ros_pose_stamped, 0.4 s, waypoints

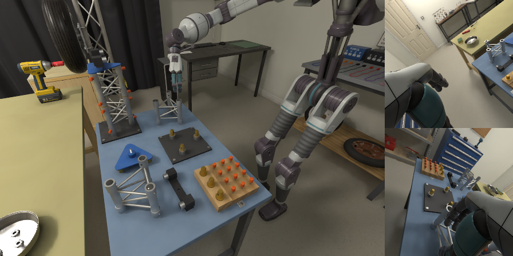R 537 -370 880, 1 0 -100, 39 92 0, 44, tips 22 25 153, 34 90 154, 9 90 154. L 400 533 1129, 0 0 -100, -100 0 0, 119, tips 21 13 152, 30 -130 154, 6 -130 154. Base. Camera 797 528 1283, -29 -75 -60, -93 36 -1
right_pose: {position: {x: 0.5374, y: -0.3695, z: 0.8804}, orientation: {x: 0.201, y: 0.980, z: -0.001, w: 0.004}}
right_gripper: {position: 0.0443}
right_thumb: {thumb_x: 0.0216, thumb_y: 0.0255, thumb_z: 0.1531}
right_index: {index_x: 0.0337, index_y: 0.0899, index_z: 0.1543}
right_middle: {middle_x: 0.0088, middle_y: 0.0904, middle_z: 0.1543}
left_pose: {position: {x: 0.4002, y: 0.5332, z: 1.1287}, orientation: {x: -0.707, y: 0.708, z: -0.002, w: 0.000}}
left_gripper: {position: 0.1190}
left_thumb: {thumb_x: 0.0214, thumb_y: 0.0135, thumb_z: 0.1519}
left_index: {index_x: 0.0299, index_y: -0.1296, index_z: 0.1536}
left_middle: {middle_x: 0.0058, middle_y: -0.1301, middle_z: 0.1545}
base: {forward: 0.0000, left: 0.0000, turn_left: 0.000}

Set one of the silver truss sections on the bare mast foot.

right_pose: {position: {x: 0.5564, y: -0.3762, z: 0.8854}, orientation: {x: 0.180, y: 0.984, z: -0.001, w: 0.000}}
right_gripper: {position: 0.0444}
right_thumb: {thumb_x: 0.0218, thumb_y: 0.0249, thumb_z: 0.1534}
right_index: {index_x: 0.0331, index_y: 0.0898, index_z: 0.1545}
right_middle: {middle_x: 0.0088, middle_y: 0.0906, middle_z: 0.1543}
left_pose: {position: {x: 0.4001, y: 0.5332, z: 1.1286}, orientation: {x: -0.707, y: 0.708, z: -0.002, w: 0.000}}
